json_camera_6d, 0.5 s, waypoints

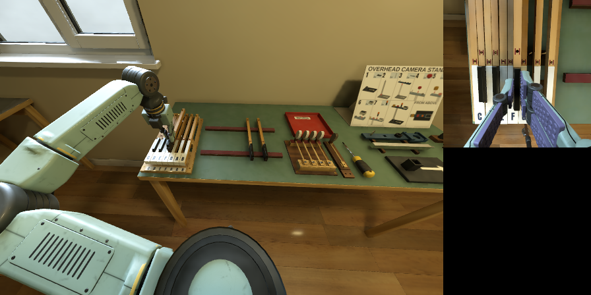R -216 -49 614, 2 54 84, 100 2 -4, 9. Camera 517, 0 -69 -73
{"arm": {"position": [-0.216, -0.049, 0.614], "rotation": [0.039, -0.843, 0.537, 0.999, 0.022, -0.037], "gripper": 0.009}}

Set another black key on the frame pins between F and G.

{"arm": {"position": [-0.216, -0.041, 0.623], "rotation": [0.039, -0.847, 0.530, 0.999, 0.023, -0.037], "gripper": 0.000}}
